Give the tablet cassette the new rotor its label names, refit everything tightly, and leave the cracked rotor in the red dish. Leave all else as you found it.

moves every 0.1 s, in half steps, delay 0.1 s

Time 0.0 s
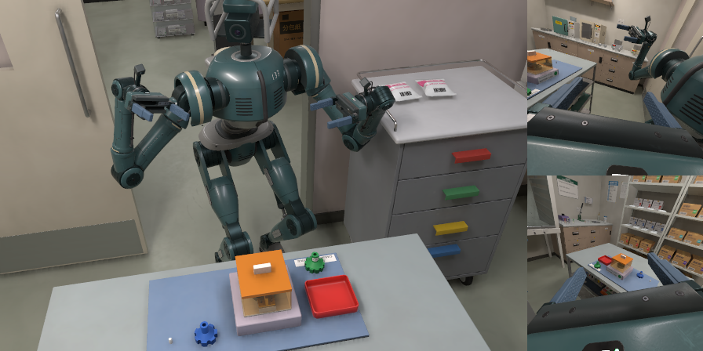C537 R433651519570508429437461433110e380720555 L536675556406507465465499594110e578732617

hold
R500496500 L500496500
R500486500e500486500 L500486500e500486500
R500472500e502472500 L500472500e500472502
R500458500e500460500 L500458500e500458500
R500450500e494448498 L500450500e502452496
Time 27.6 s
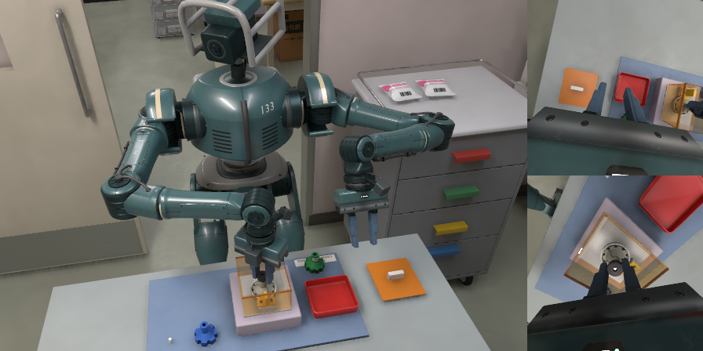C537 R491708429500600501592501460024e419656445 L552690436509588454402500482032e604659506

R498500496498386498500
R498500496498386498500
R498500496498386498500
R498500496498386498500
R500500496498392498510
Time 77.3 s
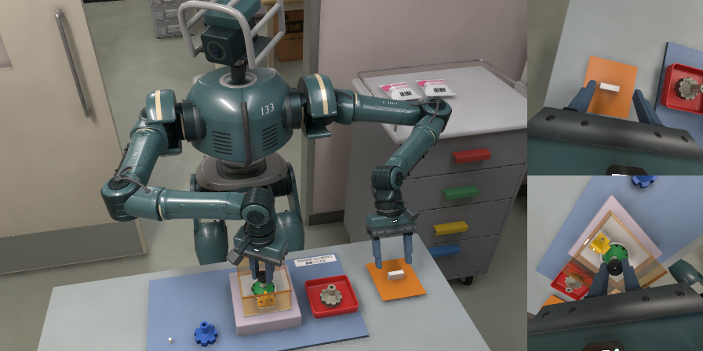C537 R491708429500600500414500550024e419657445 L575719446509587451402500481066e613664535

R500500500502614500500
R500500500502606500500
R500500500502570500500
hold
hold
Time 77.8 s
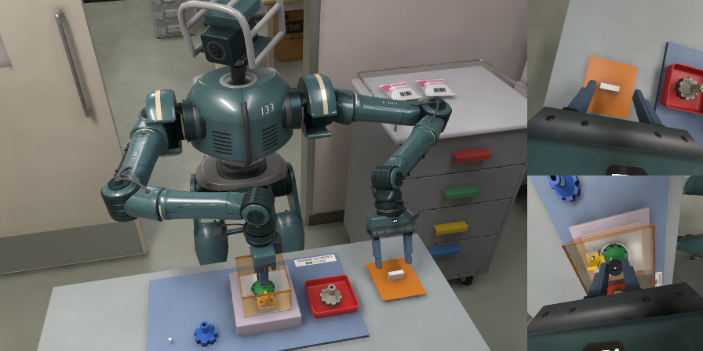C537 R491708429500600500486500599024e419658445 L575719446509587451402500481066e613664535

hold
R500500500502500500510
R500500500502500500509
hold
hold
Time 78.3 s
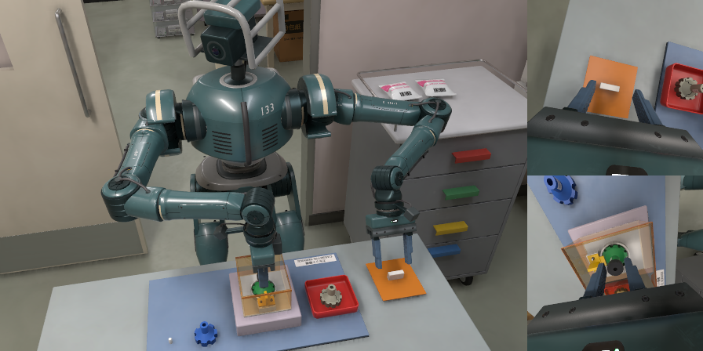C537 R491708428500600500488500599034e419658445 L575719446509587451402500481066e613664535

R500500500500476500500
R500500500500432500500
R500500500500400498500
R500500500500388498500
R500500500498386498500
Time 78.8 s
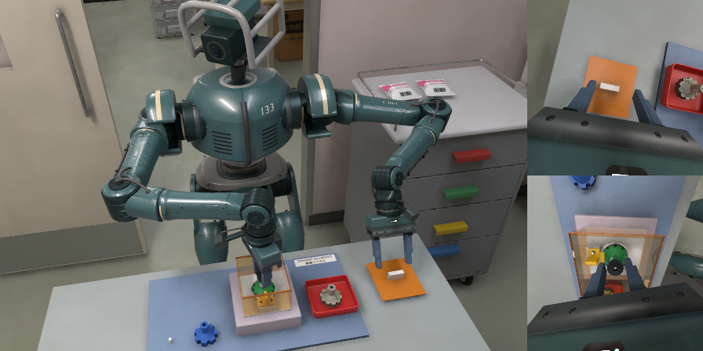C537 R491708428500600501450499586033e419658445 L575719446509587451402500481066e613664535

R500500500498384500500
R500500500498386500500
R500500500498386500500
R500500500500386500500
R500500500500386500500
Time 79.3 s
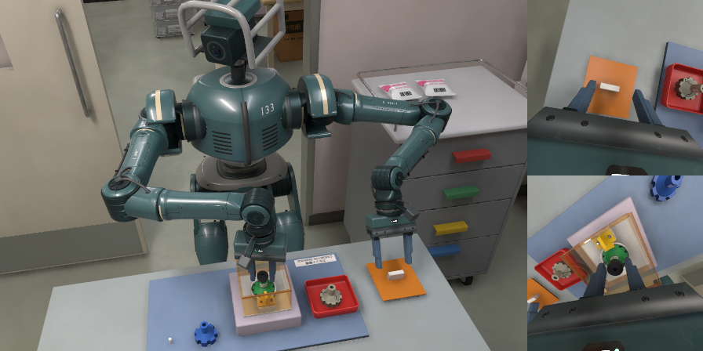C537 R491708429500600500400500502033e419658445 L575719446509587451402500481066e613664535

R500500500500386498500
R500500500498386498500
R500500500498386498500
R500500500498384500500
R500500500500386500500
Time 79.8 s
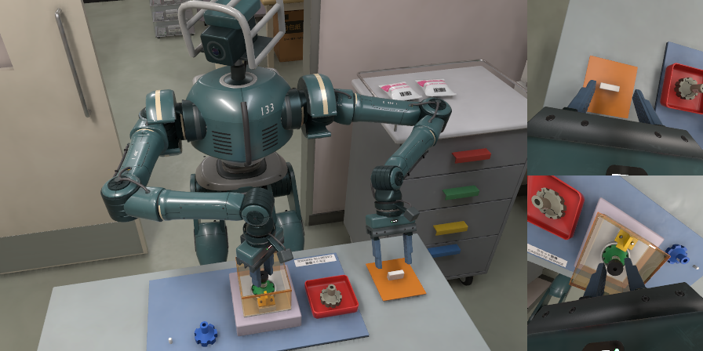C537 R491708429500600500446500416033e419658445 L575719446509587451402500481066e613664535

R500500500500386500500
R500500500500386498500
R500500500498386498500
R500500500498386500500
R500500500498386500500
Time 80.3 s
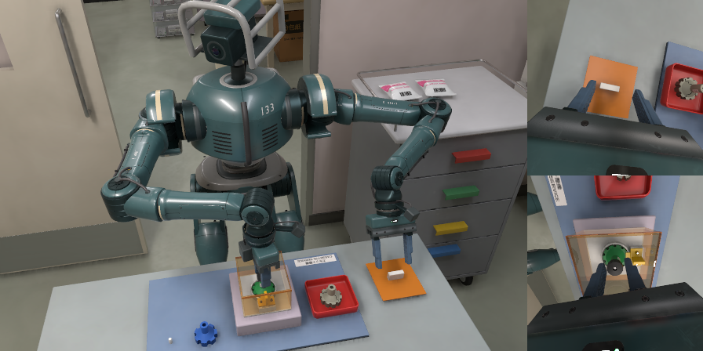C537 R491708429500600500543500410033e419658445 L575719446509587451402500481066e613664535

R500500500500386500500
R500500500500386500500
R500500500500386500500
R500500500500386498500
R500500500500386498500
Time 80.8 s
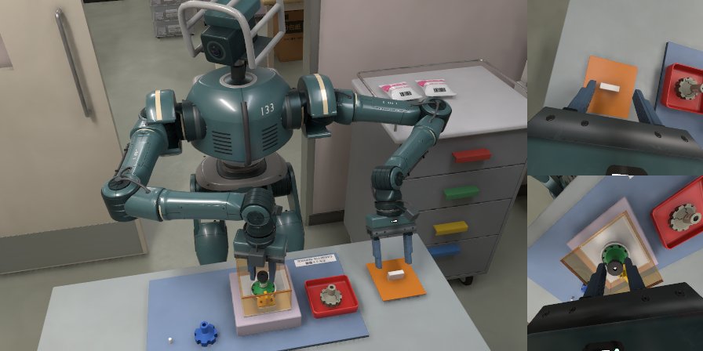C537 R491708429500600501599500490033e419658445 L575719446509587451402500481066e613664535

R500500500498384500500
R500500500498384500500
R500500500498386500500
R500500500500412500500
R500500500500454500500
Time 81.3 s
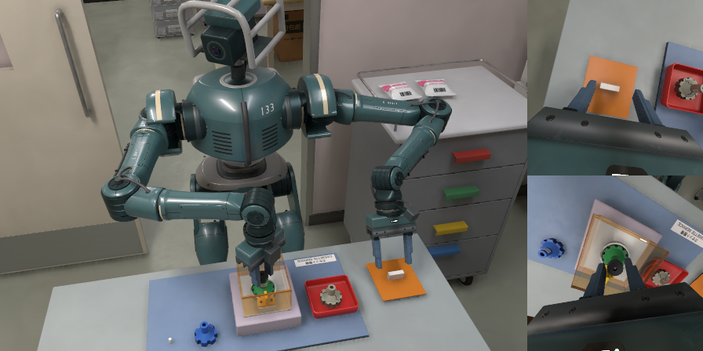C537 R491708429500600500560500580033e419658445 L575719446509587451402500481066e613664535

hold
hold
R500500500500500500467
hold
hold
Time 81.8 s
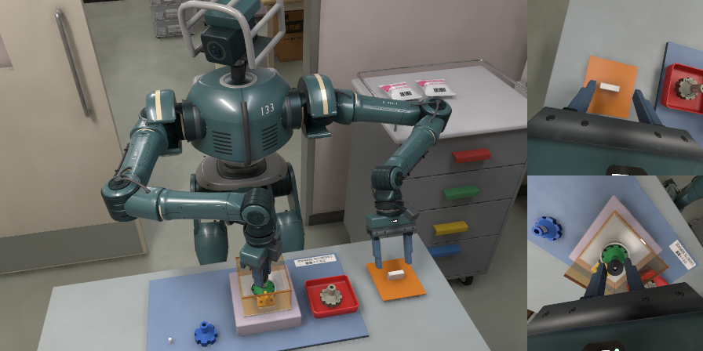C537 R491708429500600500543500590027e419658445 L575719446509587451402500481066e613664535

hold
R500500500500526500500
R500500500500568500500
R500500500500600500500
R500500500502612500500
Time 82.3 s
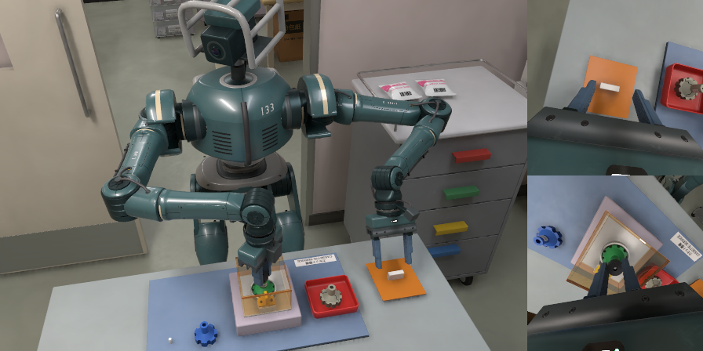C537 R491708429500600500561500579024e419658445 L575719446509587451402500481066e613664535

R500500500502614500500e500494498
R500500500502614502500
R500500500502614500500
R500500500502616500500
R500500500502616502500
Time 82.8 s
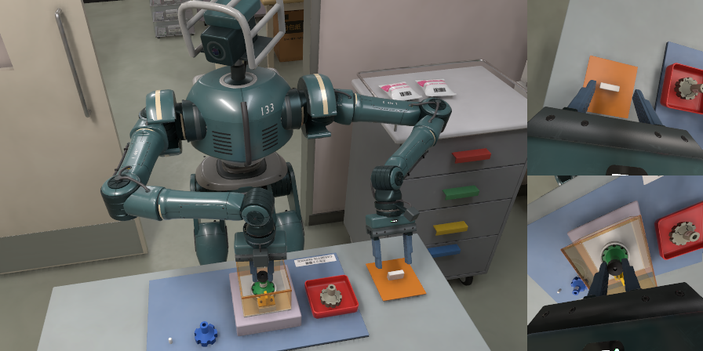C537 R491708429500600500600500491024e419657445 L575719446509587451402500481066e613664535

R500500500502614502500
R500500500502614502500
R500500500502614500500
R500500500502614500500
R500500500502614502500
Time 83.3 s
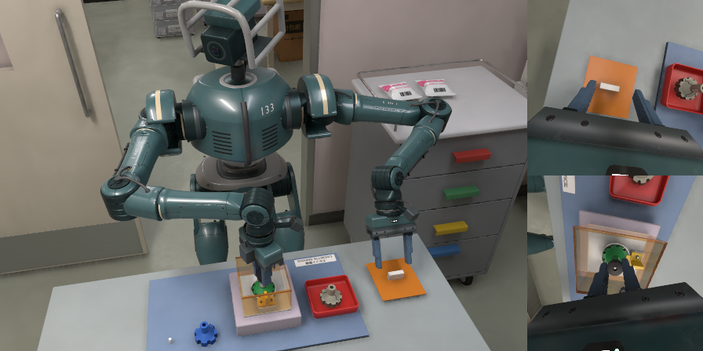C537 R491708429500600500544500410024e418657445 L575719446509587451402500481066e613664535

R500500500502614502500
R500500500502614500500
R500500500502616500500
R500500500502616500500
R500500500502614500500
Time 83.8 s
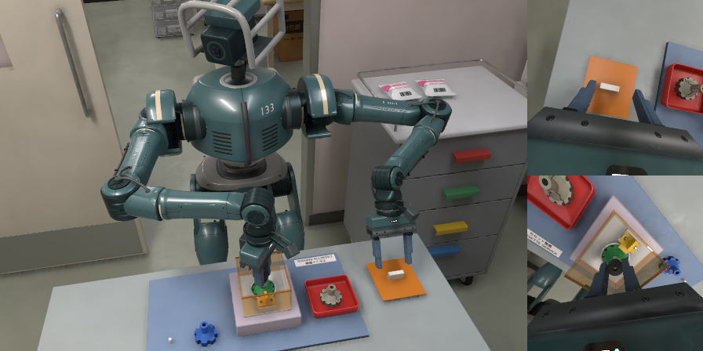C537 R491708429500600500446500416024e419657445 L575719446509587451402500481066e613664535

R500500500502614500500
R500500500502614500500
R500500500502614500500
R500500500502614500500
R500500500502614500500
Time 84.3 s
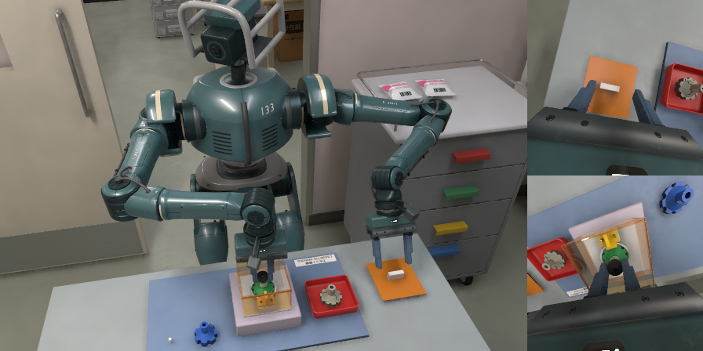C537 R491708429500600500400500502024e419657445 L575719446509587451402500481066e613664535

R500500500502614500500
R500500500502614500500
R500500500502616500500
R500500500502614500500
R500500500502590500500
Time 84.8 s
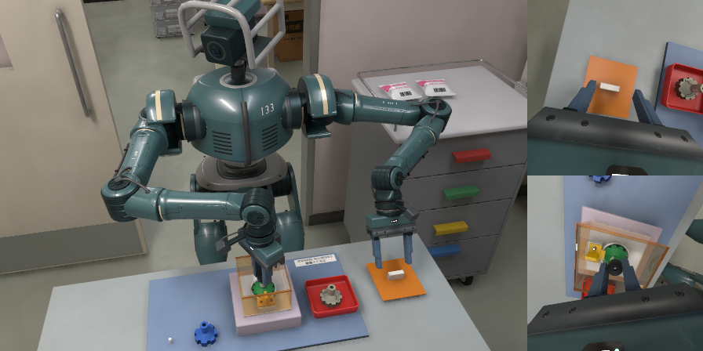C537 R491708429500600500449500586024e419658445 L575719446509587451402500481066e613664535

R500500500502546500500
R500500500502514500500
hold
hold
R500500500502500500510
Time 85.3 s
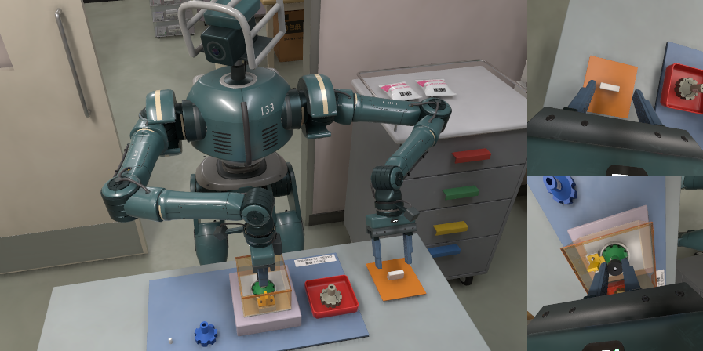C537 R491708429500600500488500599024e419658445 L575719446509587451402500481066e613664535

R500500500502500500509
hold
hold
R500500500500476500500 L504506498500500500488
R500500500500432500500 L510514495
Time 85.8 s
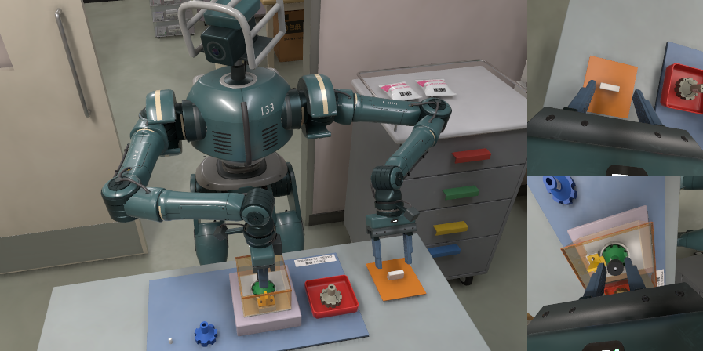C537 R491708428500600501488499599033e419658445 L575719446509587451402500481066e613664535

R500500500498398500500 L515526493
R500500500498388498500 L511534493
R500500500500386498500 L506536496
R500500500500386500500 L502532498
R500500500498386500500 L500522500500500500460
